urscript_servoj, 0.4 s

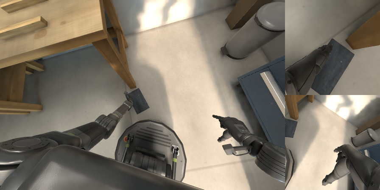R joints 29 94 -62 144 5 -44 81, 307 -299 463, -19 0 -98, 97 18 -19, 72, tips 15 -12 123, 15 106 124, 6 44 75, -10 40 66, -22 38 60. L joints 32 7 -16 29 -6 -12 136, 428 234 66, 51 -52 -69, 8 -77 64, 30, tips 56 -104 75, 27 -143 97, 4 -155 100, -17 -145 98, -39 -123 85. Torso joints 25. Base. Head 15 50. Camera 287 18 1011, 19 17 -97, 23 -97 -12
servoj([0.4983, 1.6425, -1.0738, 2.5112, 0.0830, -0.7694, 1.4095]) # right
rq_move(65) # right
set_thumb([0.015, -0.012, 0.123]) # right
set_index([0.015, 0.106, 0.124]) # right
set_middle([0.006, 0.044, 0.075]) # right
set_ring([-0.010, 0.040, 0.066]) # right
set_little([-0.022, 0.038, 0.060]) # right
servoj([0.5518, 0.1146, -0.2875, 0.5076, -0.1094, -0.2027, 2.3725]) # left
rq_move(174) # left
set_thumb([0.056, -0.104, 0.075]) # left
set_index([0.027, -0.143, 0.097]) # left
set_middle([0.004, -0.155, 0.100]) # left
set_ring([-0.017, -0.145, 0.098]) # left
set_little([-0.039, -0.123, 0.085]) # left
set_torso([0.025])
set_base([0.000, 0.000, 0.0000])
set_head([0.2605, 0.8720])

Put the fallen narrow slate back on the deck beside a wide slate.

servoj([0.4987, 1.6422, -1.0730, 2.5122, 0.0846, -0.7709, 1.4084]) # right
set_middle([0.006, 0.043, 0.074]) # right
set_little([-0.021, 0.039, 0.060]) # right
servoj([0.6287, 0.1007, -0.4297, 0.4025, 0.0293, -0.1368, 2.2850]) # left
rq_move(213) # left
set_thumb([0.056, -0.103, 0.075]) # left
set_middle([0.003, -0.145, 0.111]) # left
